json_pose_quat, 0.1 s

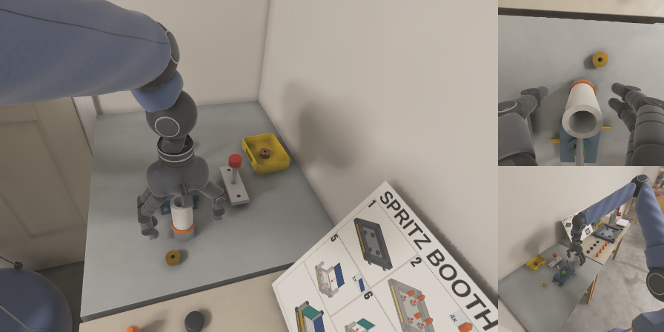R 444 -634 50, 0 -1 -100, -76 65 0, 111, tips 0 -70 177, 15 64 178, -15 63 178. Base. Camera 168 -924 578, 65 35 -68, 54 -84 8
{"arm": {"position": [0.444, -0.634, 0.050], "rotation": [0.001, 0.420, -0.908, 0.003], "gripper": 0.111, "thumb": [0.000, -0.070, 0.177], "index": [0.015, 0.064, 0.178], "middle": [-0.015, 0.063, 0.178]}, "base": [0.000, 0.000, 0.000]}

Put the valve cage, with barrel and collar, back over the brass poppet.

{"arm": {"position": [0.444, -0.635, 0.038], "rotation": [0.001, 0.420, -0.908, 0.004], "gripper": 0.095, "thumb": [0.000, -0.062, 0.177], "index": [0.015, 0.053, 0.178], "middle": [-0.015, 0.052, 0.178]}}
